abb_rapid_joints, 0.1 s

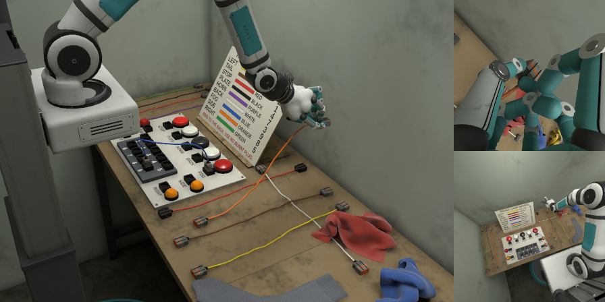R joints 10 42 115 0 -28 78, 703 -112 239, 76 -13 -64, -3 -99 17, 14, tips 0 -21 151, 25 -8 108, -4 -5 134, -7 17 144, 20 7 93. Torso joints 876. Base. Camera -124 -1027 894, 41 73 -54, 87 -49 1
MoveAbsJ [9.9,42.2,115.1,-0.1,-27.7,77.7], vmax, fine, tool0;
g_MoveTo 14.4;
Set_thumb [0.0,-20.7,151.4];
Set_index [25.2,-8.4,108.0];
Set_middle [-3.7,-5.2,133.7];
Set_ring [-6.9,17.2,144.4];
Set_little [19.9,6.8,92.8];
Set_torso [876.4];
Set_base [0.0,0.0,0.0];

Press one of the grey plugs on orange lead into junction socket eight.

MoveAbsJ [8.6,32.2,119.5,4.4,-18.4,78.4], vmax, fine, tool0;
g_MoveTo 0.2;
Set_thumb [0.0,-0.2,140.7];
Set_index [25.5,-8.1,108.9];
Set_middle [-3.5,-5.1,133.8];
Set_ring [-1.6,-3.0,132.5];
Set_little [19.3,6.6,93.8];
Set_base [-0.1,-0.1,0.0];
